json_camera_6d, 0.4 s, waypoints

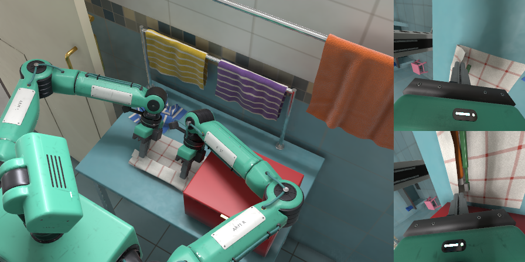R -42 143 1456, -24 84 49, 46 -35 82, 2. L -184 77 1507, -25 84 48, 45 -34 82, 2. Base. Camera 1328, -1 -57 -82
{"right": {"position": [-0.042, 0.143, 1.456], "rotation": [-0.855, -0.425, 0.298, 0.458, -0.348, 0.818], "gripper": 0.002}, "left": {"position": [-0.184, 0.077, 1.507], "rotation": [-0.857, -0.422, 0.296, 0.452, -0.339, 0.825], "gripper": 0.002}, "base": [0.000, 0.000, 0.000]}

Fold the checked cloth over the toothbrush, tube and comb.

{"right": {"position": [-0.033, 0.137, 1.469], "rotation": [-0.855, -0.424, 0.299, 0.441, -0.291, 0.849], "gripper": 0.000}, "left": {"position": [-0.176, 0.070, 1.519], "rotation": [-0.857, -0.424, 0.294, 0.435, -0.286, 0.854], "gripper": 0.000}, "base": [0.000, 0.000, 0.000]}
